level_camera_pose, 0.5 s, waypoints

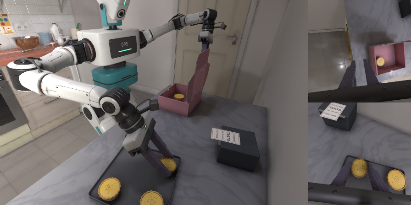R 37 412 323, 56 82 -12, -22 0 -98, 54. L 291 256 907, -7 96 -27, -52 -26 -82, 27. Base. Camera 1242, 0 50 87, 100 1 0
R509603331556582488478500402054 L573564477493596473448474418027 B500500500

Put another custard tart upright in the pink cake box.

R510590340555582486475500403053
